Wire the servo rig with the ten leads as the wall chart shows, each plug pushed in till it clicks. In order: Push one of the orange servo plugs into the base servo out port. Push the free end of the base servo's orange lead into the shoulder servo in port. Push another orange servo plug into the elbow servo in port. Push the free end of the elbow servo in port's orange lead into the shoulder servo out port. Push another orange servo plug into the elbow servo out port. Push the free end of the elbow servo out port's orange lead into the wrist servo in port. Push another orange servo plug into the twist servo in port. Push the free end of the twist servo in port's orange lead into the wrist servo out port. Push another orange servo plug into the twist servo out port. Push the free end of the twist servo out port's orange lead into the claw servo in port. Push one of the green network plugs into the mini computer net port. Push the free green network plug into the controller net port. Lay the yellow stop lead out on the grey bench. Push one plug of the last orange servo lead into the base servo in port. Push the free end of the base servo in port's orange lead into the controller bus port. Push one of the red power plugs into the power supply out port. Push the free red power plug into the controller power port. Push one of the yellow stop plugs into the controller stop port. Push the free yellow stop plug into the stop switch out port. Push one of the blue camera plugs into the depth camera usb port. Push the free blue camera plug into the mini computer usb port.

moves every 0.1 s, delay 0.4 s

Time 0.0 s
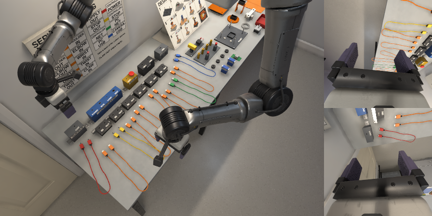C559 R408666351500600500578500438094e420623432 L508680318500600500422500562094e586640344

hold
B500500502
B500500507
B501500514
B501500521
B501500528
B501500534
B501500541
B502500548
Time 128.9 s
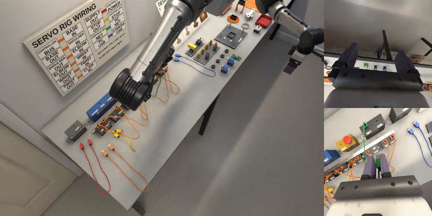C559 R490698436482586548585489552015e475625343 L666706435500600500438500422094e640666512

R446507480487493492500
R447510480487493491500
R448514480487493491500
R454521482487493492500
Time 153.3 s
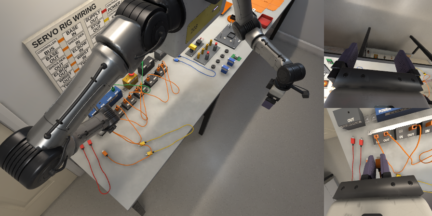C559 R435707355470592526564499577015e432608286 L626706384500600500438500421094e600665462

R499522534488499486500
R501529524488499486500
R501532512489499486500
R501527503490499488500
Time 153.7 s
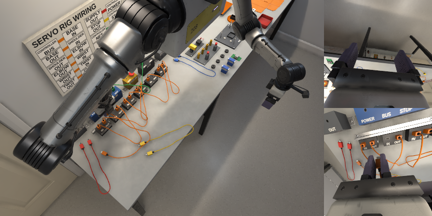C559 R435709372491599509563499578015e428624297 L626706385500600500438500421094e600665462

R500517500492500491500e502513516
R500508499496500495500
hold
hold
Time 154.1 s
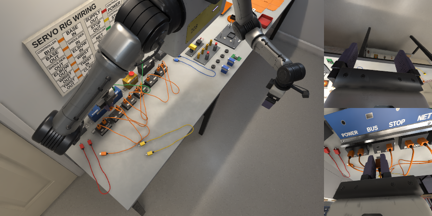C559 R436720383511599492562499578015e426637313 L626706385500600500438500421094e600665462

hold
hold
hold
R500500500
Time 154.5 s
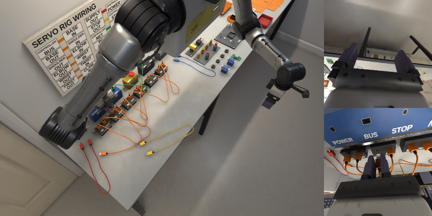C559 R436725383520597485562500579015e426641318 L626706385500600500438500421094e600665462

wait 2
R499505500495500495500
R498510501491500489500
R498512503489500486500
R498512502490500487500
R499509500494500492500
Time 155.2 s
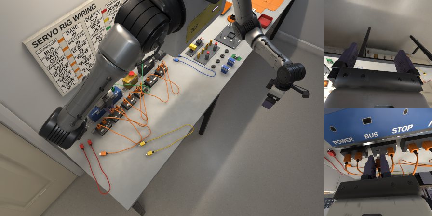C559 R436725383519597485562500579015e426641318 L626706385500600500438500421094e600665462

R500506500
R500505500
R500506500
R500506500
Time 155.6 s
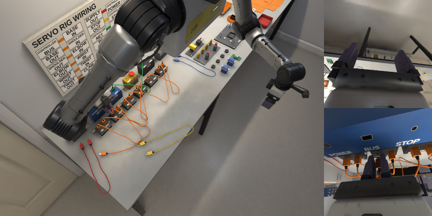C559 R435729383535589472562500579015e426645327 L626706385500600500438500421094e600665462

R500506500
R500508500
R500508500
R500506500
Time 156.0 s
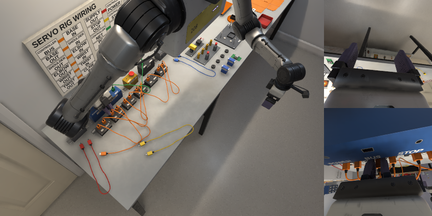C559 R435732383538588471562500579015e426646329 L626706385500600500438500421094e600665462

hold
hold
R500503500501500502514
R500501500501500502507
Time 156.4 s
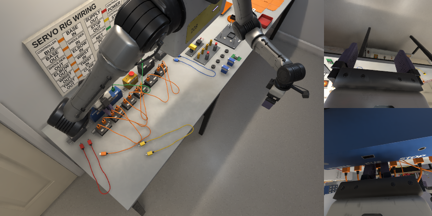C559 R435733383538587470562500579015e426647330 L626706384500600500438500421094e600665462

hold
hold
hold
R501499500500500500500
hold
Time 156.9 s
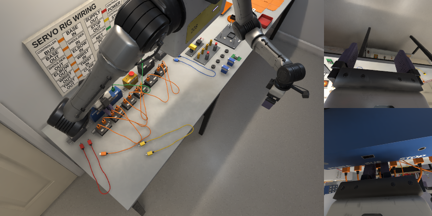C559 R435733383538588470562500579017e426647330 L626706385500600500438500421094e600665462

R500500500
hold
hold
hold
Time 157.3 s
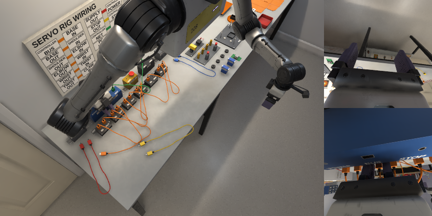C559 R435734383537588471562500579022e426647330 L626706385500600500438500421094e600665462

R500496500501499502500
R499491500502498505500
R499483499503496510500e500492482
R498476499504493515500
R498471497504492517500
R497470493504492517500
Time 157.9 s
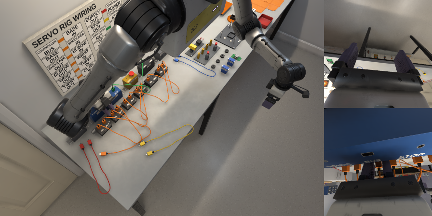C559 R435732383536589472561501579022e426646329 L626706385500600500438500421094e600665462

R497474485505492517500
R497479477505492517522
R496485471505492517500
R496490469505492517500e510481468
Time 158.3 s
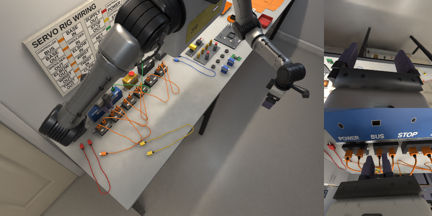C559 R434722382519596479552508585022e425641320 L626706385500600500438500421094e600665462

R496494468505492517500
R497496468504492518500
R496497468504492518500
R497499469505492517500
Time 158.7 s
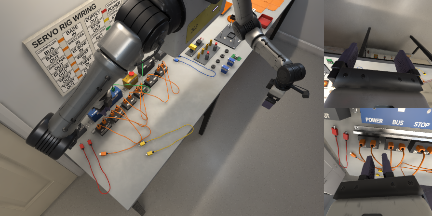C559 R432714373496599488539513591022e426632308 L626706385500600500438500421094e600665462

R497501468505492517500
R497502468505492518500
R497504468504492518500
R497505469504492518500
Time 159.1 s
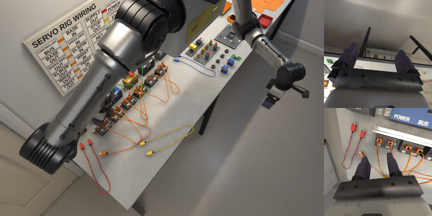C559 R431712359472596493525514596044e430625296 L626706385500600500438500421094e600665462

R498507470505492517500
R498509471505492517500
R499513474505492518500
R500514480504492518500
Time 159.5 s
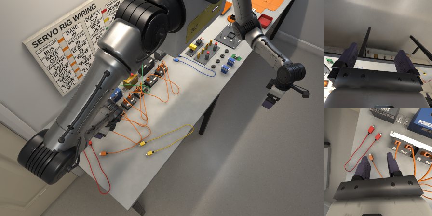C559 R429713346450586494510512599044e434620290 L626706385500600500438500421094e600665462

R501512488504493515500e519521501
R501508494503494511500
R501504497501497506500
R500502500
